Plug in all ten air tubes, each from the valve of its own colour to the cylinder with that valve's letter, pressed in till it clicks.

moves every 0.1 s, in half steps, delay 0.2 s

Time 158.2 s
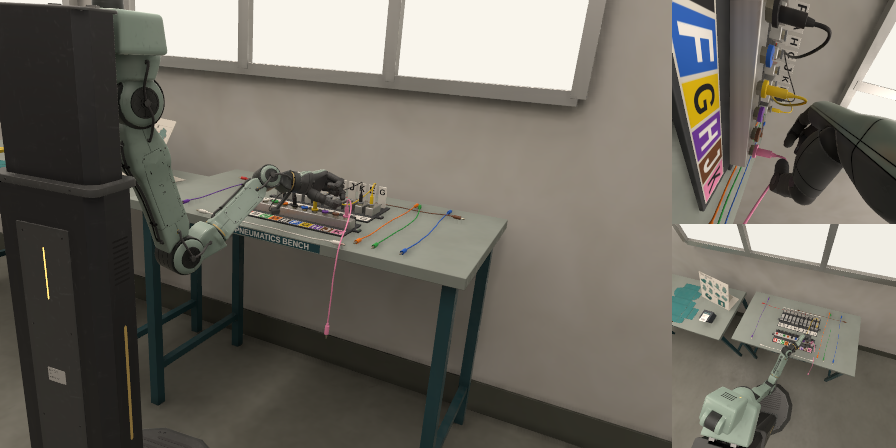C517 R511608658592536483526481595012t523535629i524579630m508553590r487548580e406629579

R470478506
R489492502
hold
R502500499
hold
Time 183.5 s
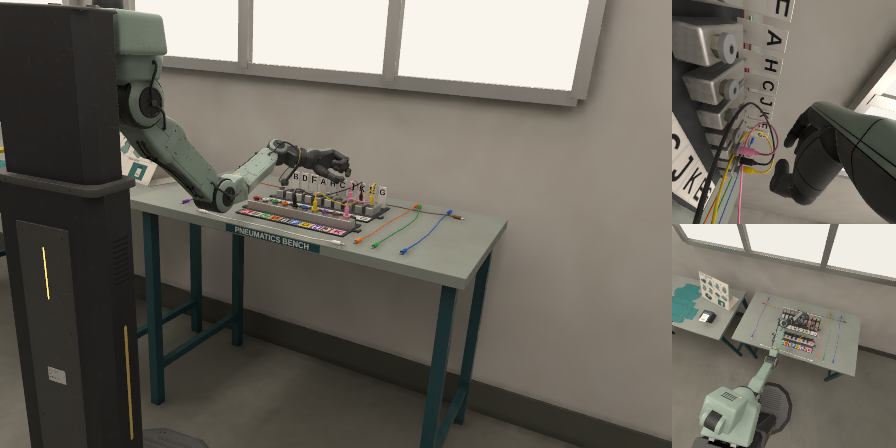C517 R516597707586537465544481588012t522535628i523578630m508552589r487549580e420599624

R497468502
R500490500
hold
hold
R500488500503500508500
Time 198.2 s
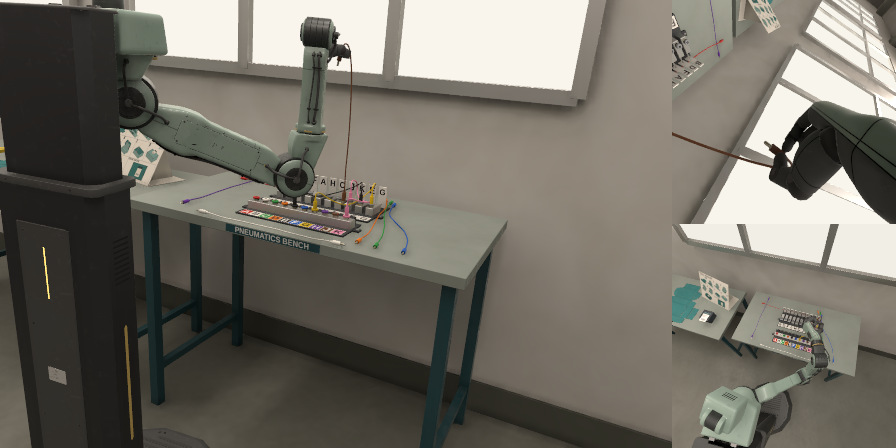C517 R502498643567513573427490568000t528543630i525568629m508554576r487552567e478574575

R480502374500502500500
R479504376500502500500t499519487i503487494
R480518381499502498500
R481538387498504501500i503484490
R487570412t500512493i501481487
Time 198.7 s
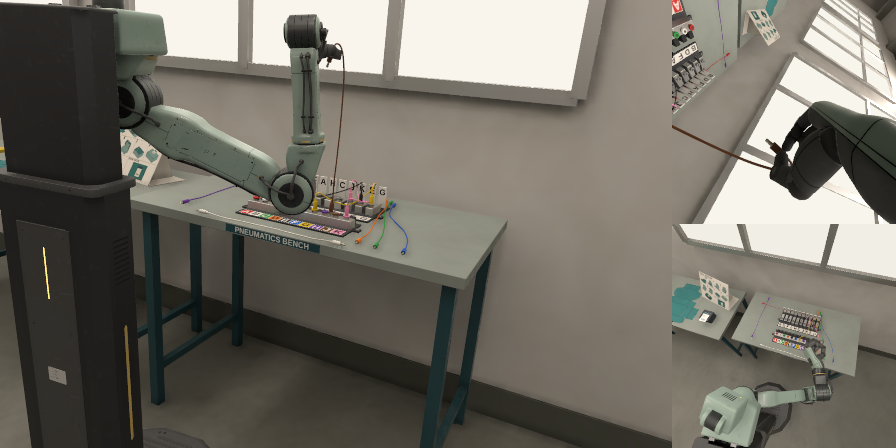C517 R496499608568512573428491569000t527546627i526571633m508554576r487552567e478577542

R491598443497502502500t499510497i499485490
R495606475497502502500t496493506i496500501m500498514r500497513
R498566494t498497505i500497501
R500520500t498499504
R502502499t500504498i501494496m500501501r500500501
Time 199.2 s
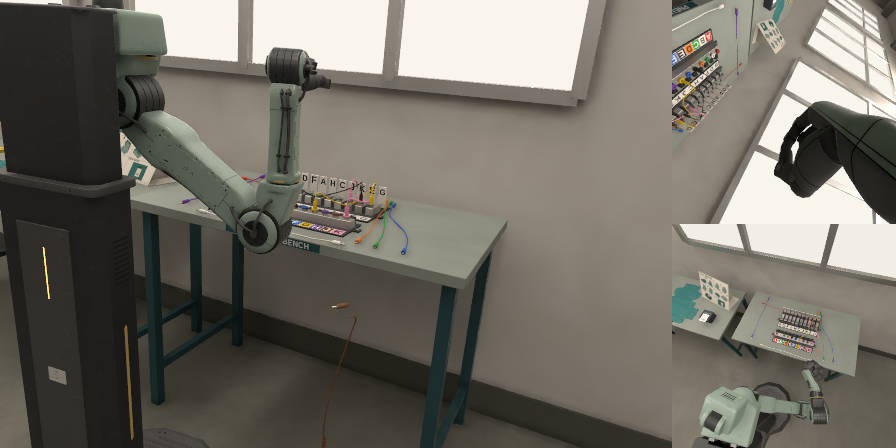C517 R493521591570513571430491571000t523550626i525566631m508552583r487549574e463597532

Rt501511494i502488493m500500496r500500496
Rt501506497i501492496
Rt500501500i500498499m500500496r500500496
Rt500499500i500500499m500500496r500500497
Rm500500496r500500497
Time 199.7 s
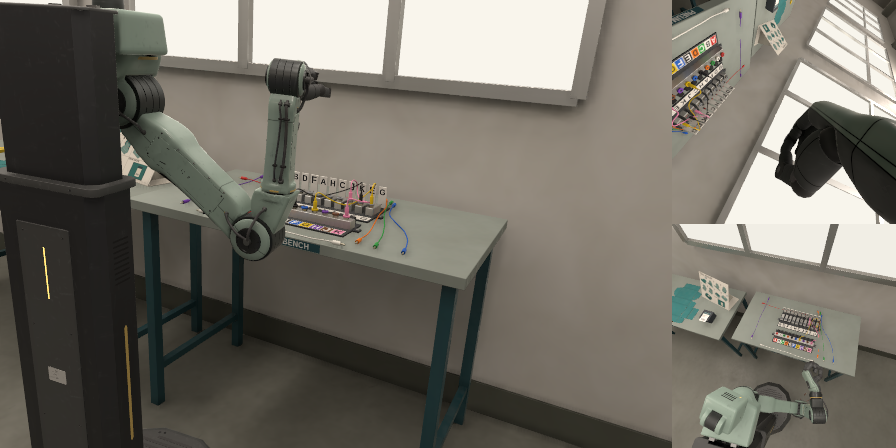C517 R493522591570514571430492571000t522550627i525563630m508552586r487549576e463597533

Ri501499499m500500497r500501498
hold
R500502500m500501500r500501500
R501516494499504506500t500498501i499501500m500500502r500500502
R502534489499510513500t500491501i499508500m500500505r500499505
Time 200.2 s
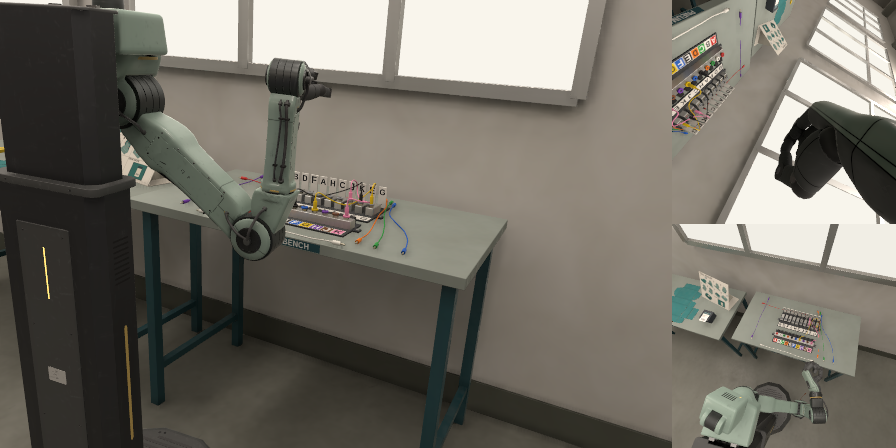C517 R493522591570514571430492571000t522549627i526565630m508553581r487549572e463597533

R505548482499514523500t500486502i498513500m500500507r500499506
R509560477497518528500t500488501i498512500m500500503r500499506
R512572475498520533500t500493500m500500504r500500503
R514582474498522536500
R515594468496524537500
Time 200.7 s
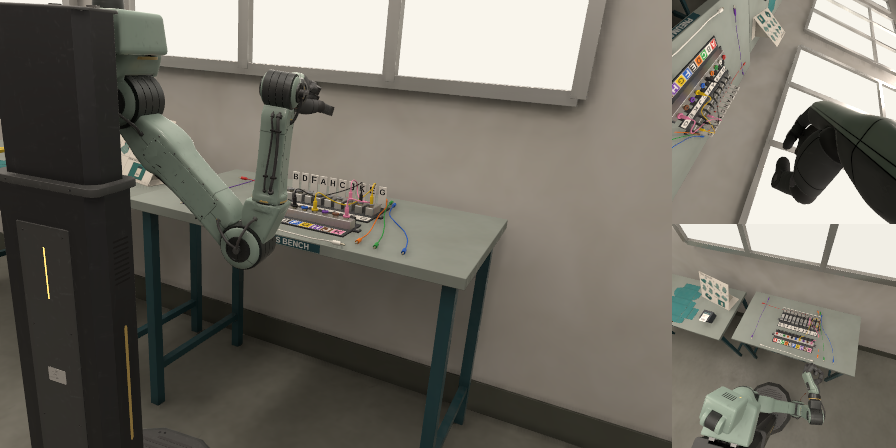C517 R495535586574528561442480579011t522535629i523577630m508553587r487548579e454606533

R517602464496524537500i500499500
R519610460496522537500i500499500
R520614458494522538500
R518614459495522535500
R518616459494522533500
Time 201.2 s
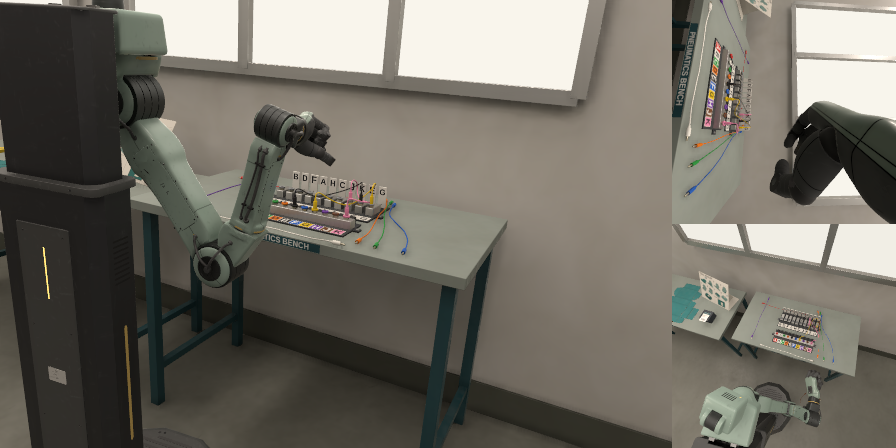C517 R500565575570556544470467589012t522534629i523578630m508552589r487549580e437618536

R518616459494522533500
R518614459495522532500
R518614459495520532500
R520616458494520533500
R520616458494522533500
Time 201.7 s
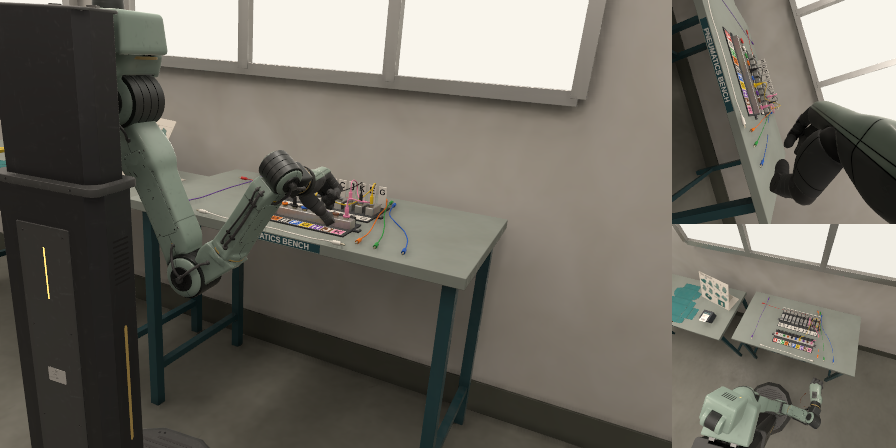C517 R505599563556578529500465594012t522534629i523578630m508552590r487549580e423626540

R518616459495524535500
R518612459493524536500
R519608460493524536500
R520600465492524534500
R517590469492524534500
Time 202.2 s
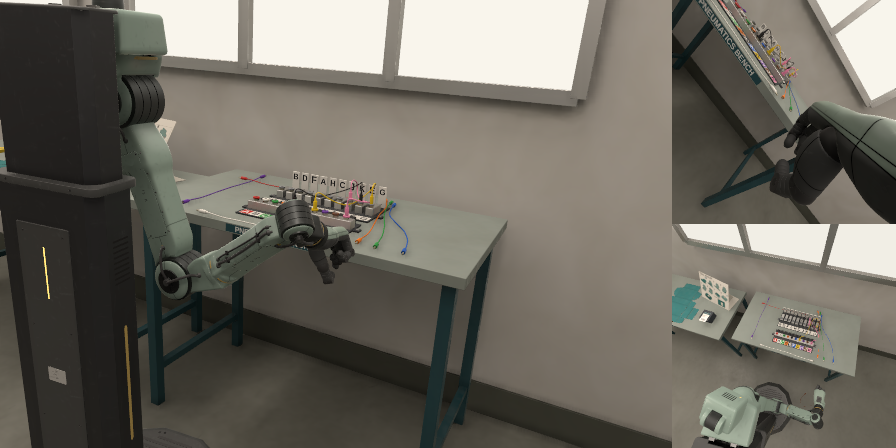C517 R509633550530594516531475592012t522534629i523578630m508552590r487549580e419628542

R517578472492524534500
R516568474493522532500
R515554480494518523500
R512540485496512515500
R506524491497508509500
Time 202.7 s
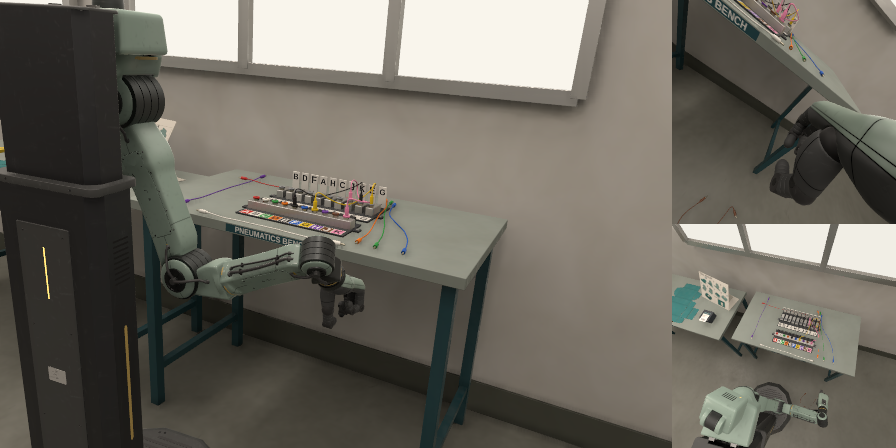C517 R512656542500600507555494583012t522534629i523578630m508552590r487549580e424626541

R502512496498504504500
R502506499498502501500
hold
hold
hold
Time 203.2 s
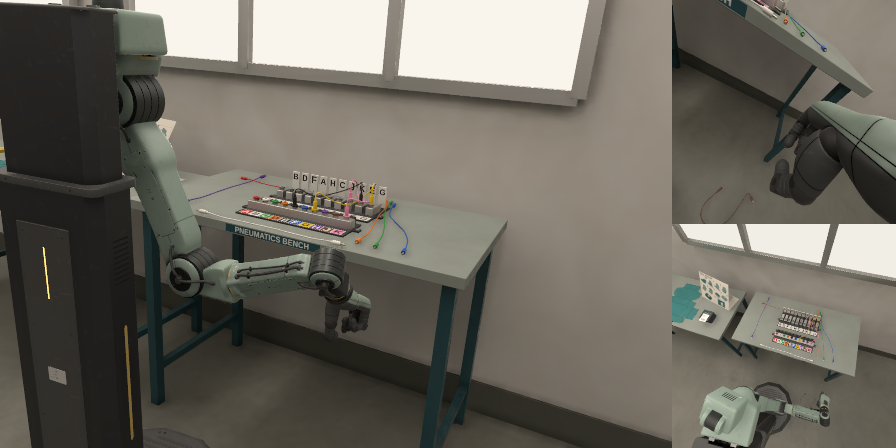C517 R513662540493600505560500580012t522534629i523578630m508552590r487549580e425625540

B495500500
B483500500
B470500500
B460500500
B452500500
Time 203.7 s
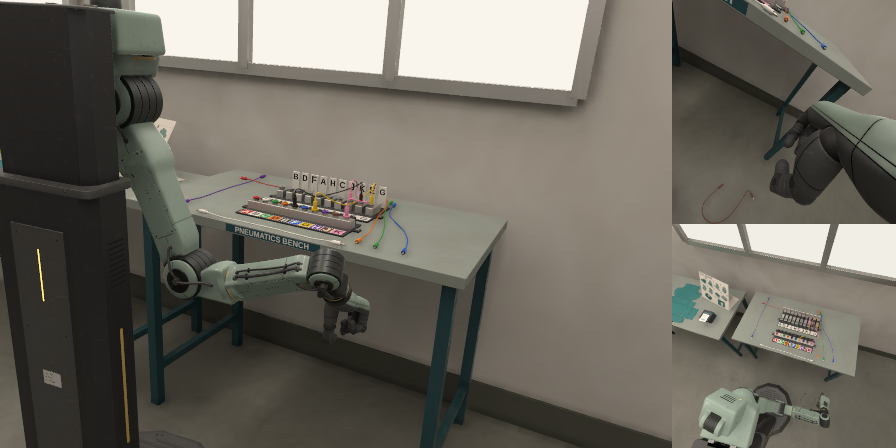C517 R510662532493600505560500580012t522534629i523578630m508552590r487549580e423625534

B449500500
B450500500
B454500500
R500500500 B462500500
B473500500
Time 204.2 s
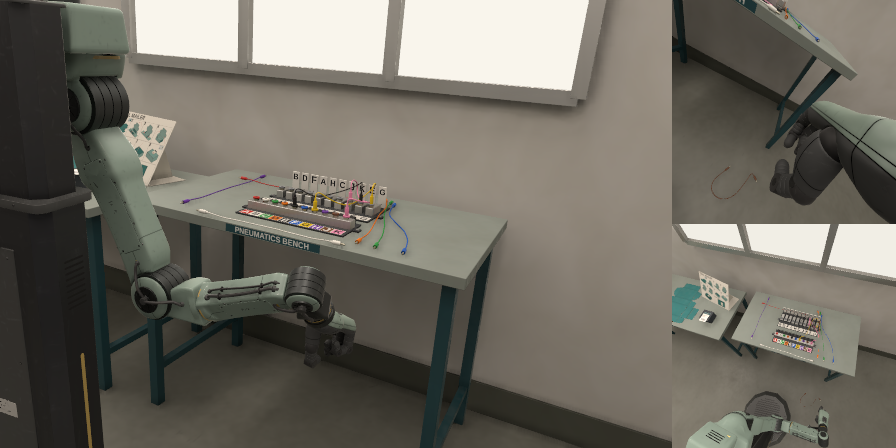C517 R500661506493600505560500580012t522534629i523578630m508552590r487549580e413625509

B486500500
hold
hold
hold
hold
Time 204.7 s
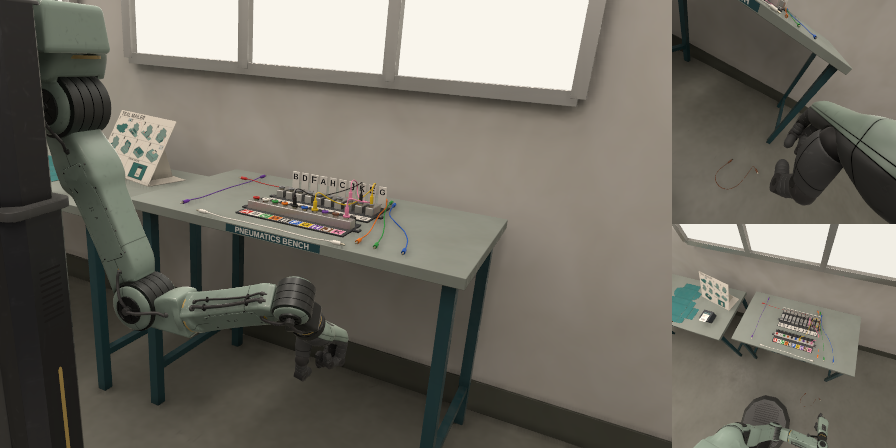C517 R498662501493600505560500580012t522534629i523578630m508552590r487549580e411625501

R498502501
R499514513500508500500
R500528524498516501500
R499532527498528504500
R498532526498540504500
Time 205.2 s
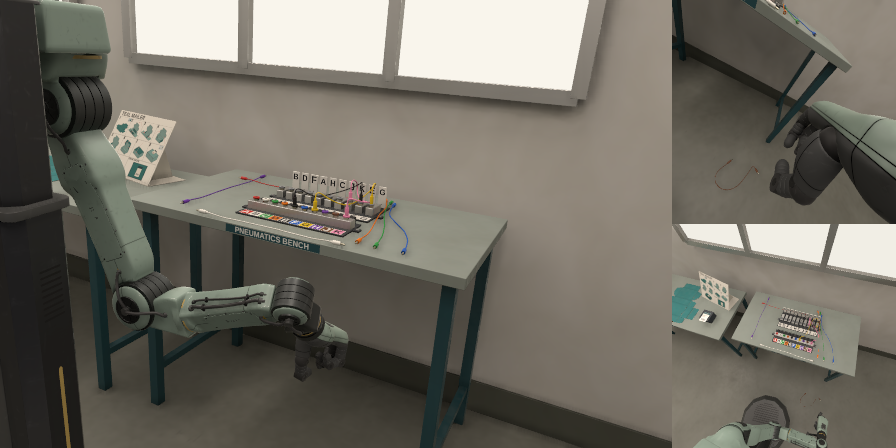C517 R498665504493600505564500576012t522534629i523578630m508552590r487549580e408626504

R498532526499546503500
R499534530499546503500
R498538533498546504500
R498542536499548503500
R498546540498548501500
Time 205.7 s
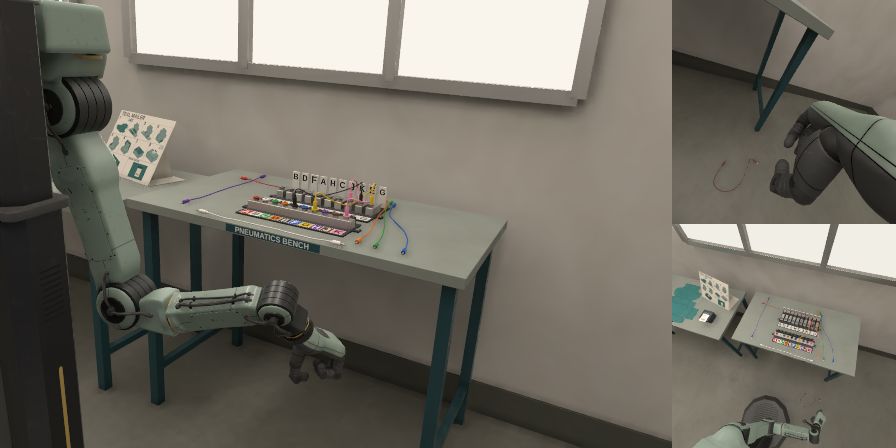C517 R498674512491599507590505543012t522534629i523578630m508552590r487549580e396631511

R498548543500546500500
R498550543501546502500
R496554544501548502500
R496554544502546499500
R496552544502542496500
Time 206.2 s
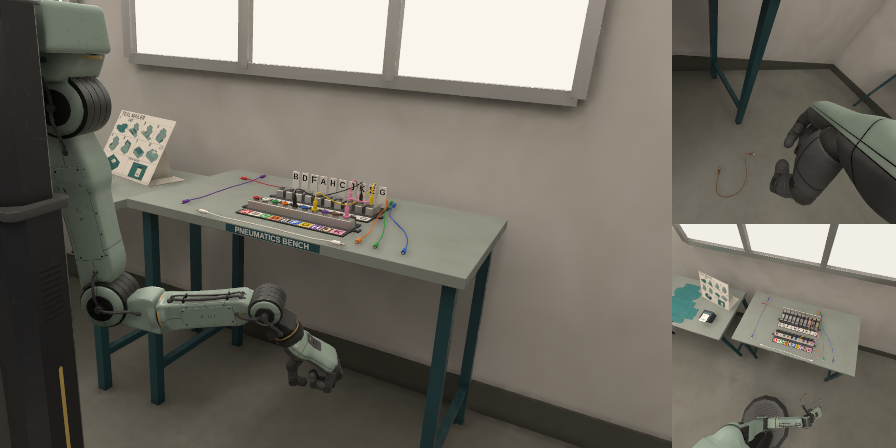C517 R498688524493599512600508499012t522534629i523578630m508552590r487549580e386633516

R496550541502540496500
R494548538503540498500
R496544537505540497500
R498542536504540495500
R495542535504540495500
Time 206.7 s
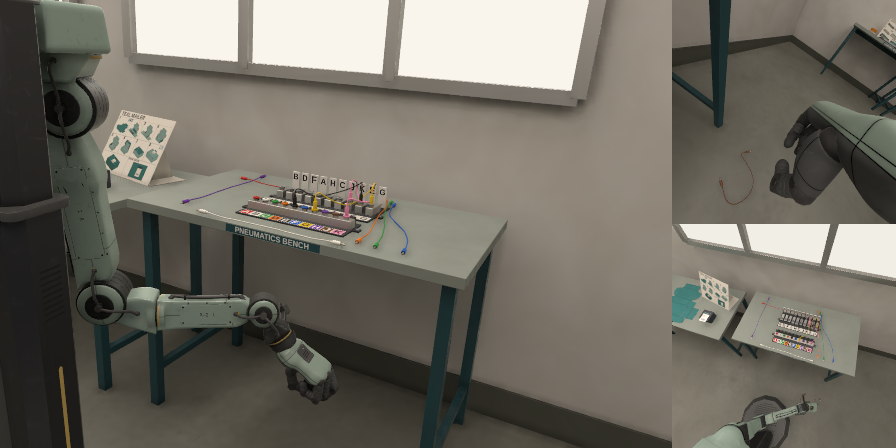C517 R497702535501599516592506460012t522534629i523578630m508552590r487549580e383633518

R495538532504540495500
R496534529503540493500
R497534528502540492500
R496534527502540492500
R497532528503534493500
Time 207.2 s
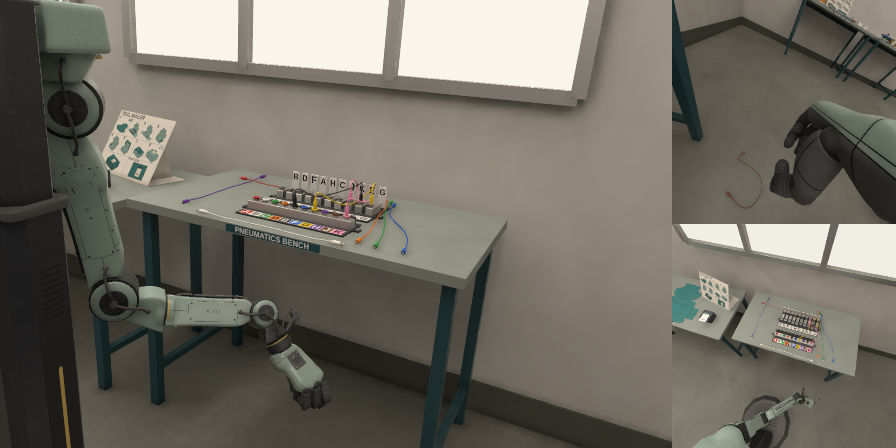C517 R496713544513598516570502429012t522534629i523578630m508552590r487549580e388632522

R496532529501524494500
R496522519501512497500
hold
R500500500
R500498500500500500500
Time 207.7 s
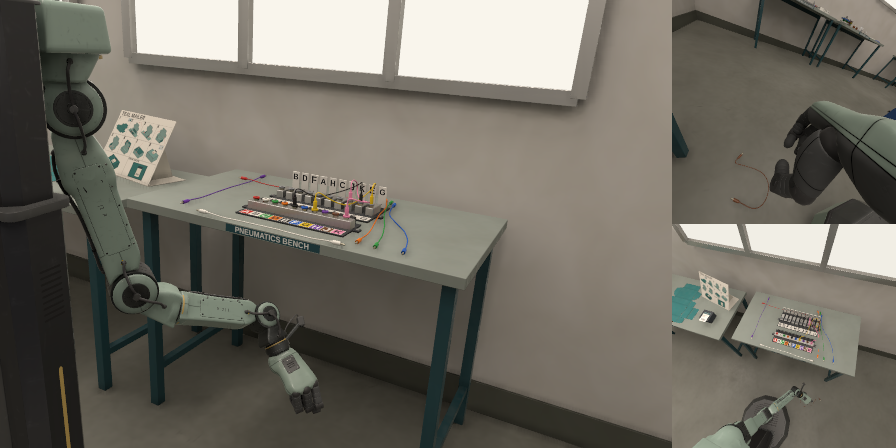C517 R496719549520597513555500417012t522534629i523578630m508552590r487549580e394631528

hold
hold
R500502500
R500508500e500508500
R500516500e500516500
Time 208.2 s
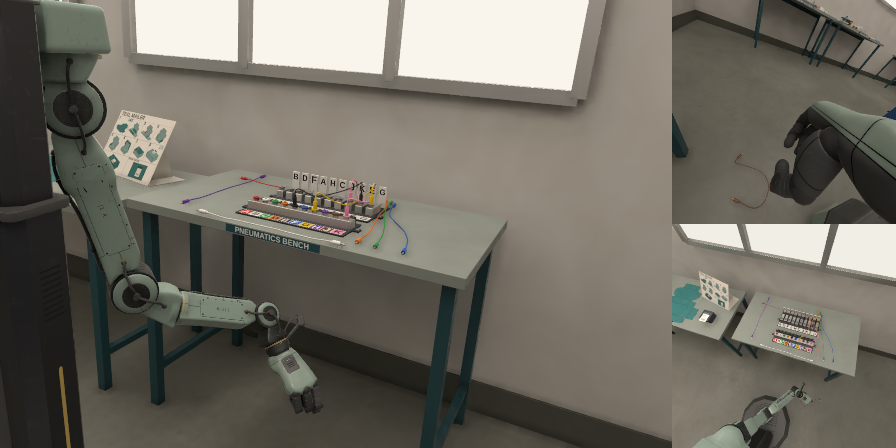C517 R496720549520597513555500417012t522534629i523578630m508552590r487549580e394631528

R500522500e500524500
R501528502e500530500
R500534500e500538500
R500540500e500540500
R500546500e503540501
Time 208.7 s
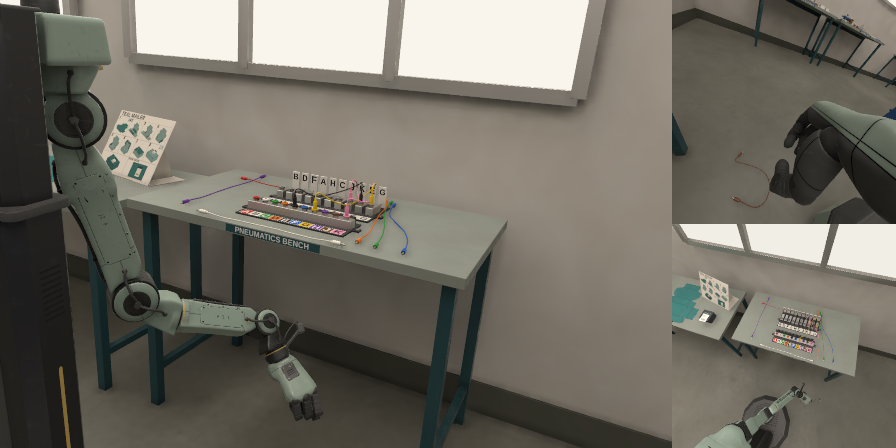C517 R496727549520597513555500417012t522534629i523578630m508552590r487549580e394638528

R500550500e504540502
R500546500e503540501
R500542500e500540500
R500540500e500540500
R500540500e500540500
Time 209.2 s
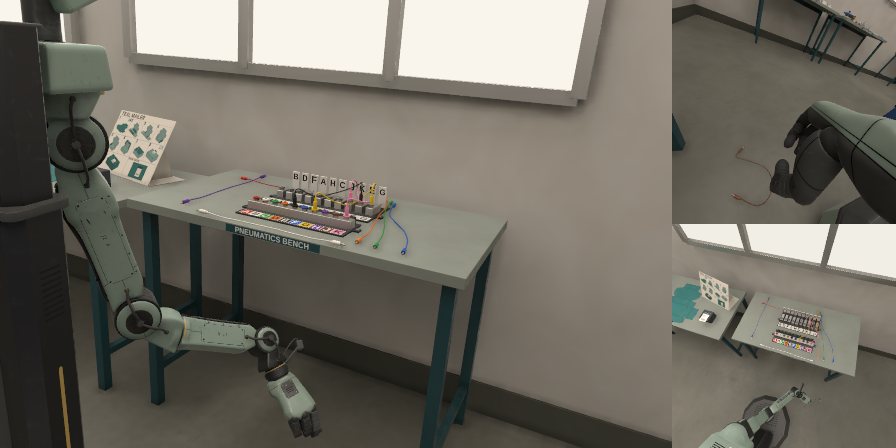C517 R496740549520597513555500417012t522534629i523578630m508552590r487549580e395649528

R500536500e499540498
R500538500e499540498
R500542500e500540500
R500540500e500540500
R500536500e499540498
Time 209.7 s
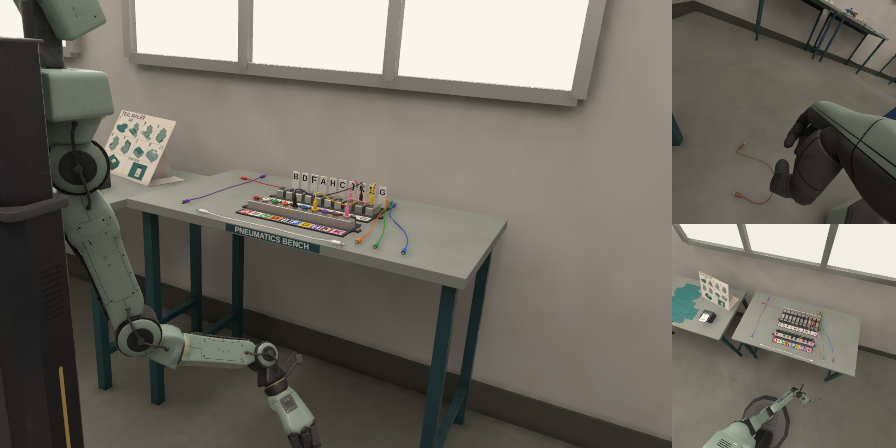C517 R496751549520597513555500417012t522534629i523578630m508552590r487549580e395660528

R500540500e500540500
R500540500e500540500
R500538500e499540498
R500540500e500540500
R500540500e500540500
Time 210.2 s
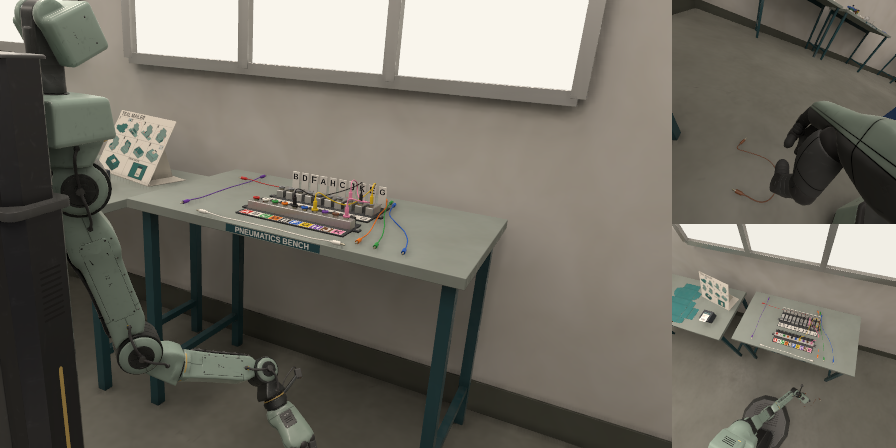C517 R496762549520597513555500417012t522534629i523578630m508552590r487549580e395672528

R500538500e499540498
R500542500e500540500
R500540500e500540500
R500536500e497540499
R500538500e499540498
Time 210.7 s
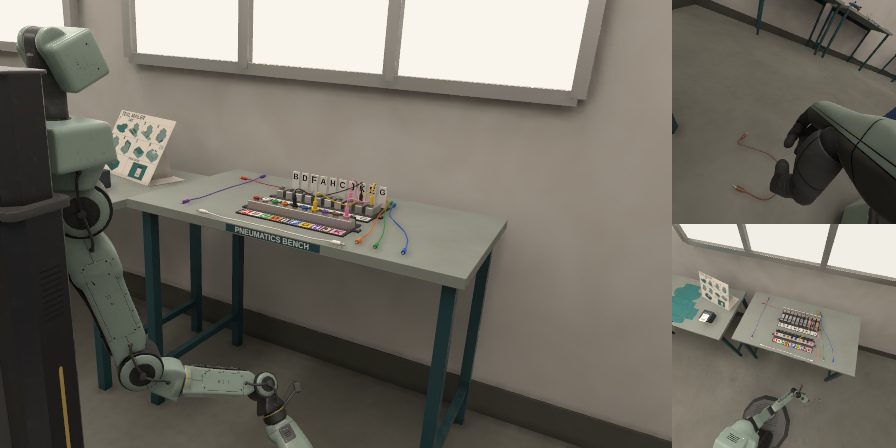C517 R496773549520597513555500417012t522534629i523578630m508552590r487549580e395683528

R500542500e500540500
R500542500e500540500
R500540500e500540500
R500538500e500540500
R500538500e499540498
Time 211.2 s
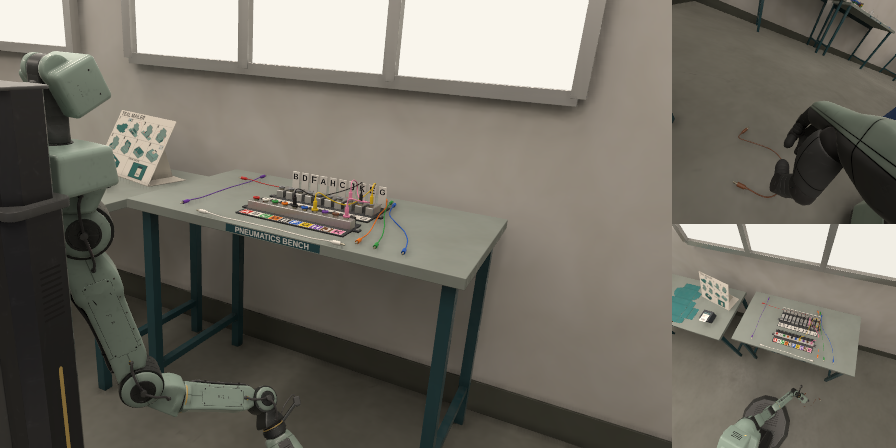C517 R496786549520597513555500417012t522534629i523578630m508552590r487549580e395694528

R500538500e499540498
R500540500e499540498
R500540500e500540500
R500540500e500540500
R500540500e500540500
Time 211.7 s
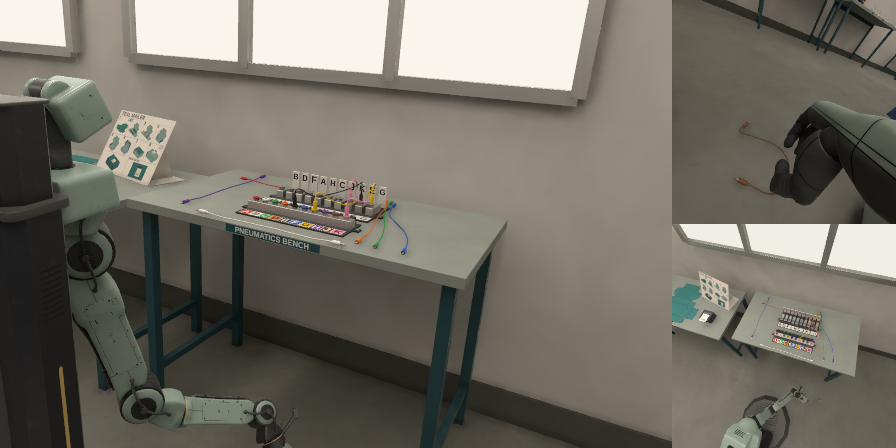C517 R496796549520597513555500417012t522534629i523578630m508552590r487549580e395705528

R500538500e497540499
R500532500e496542498
R500524500e493538497
R500518500e496526498
R500512500e500512500
